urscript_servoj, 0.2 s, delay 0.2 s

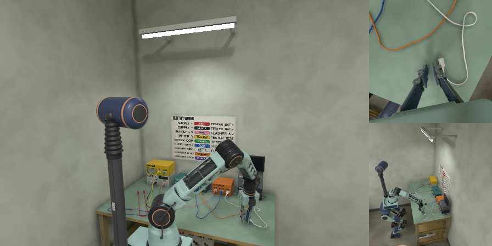R joints 70 47 44 99 -28 44 -52, 479 -283 767, 16 12 -98, 59 -81 0, 17. Torso joints 234. Base. Camera -753 -421 1510, 92 37 -15, 37 -93 -3
servoj([1.2188, 0.8118, 0.7724, 1.7292, -0.4963, 0.7625, -0.9115])
rq_move(224)
set_torso([0.234])
set_base([0.000, 0.000, 0.0000])

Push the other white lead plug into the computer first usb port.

servoj([1.1540, 0.9011, 0.7837, 1.4272, -0.4248, 1.1012, -0.9743])
rq_move(205)
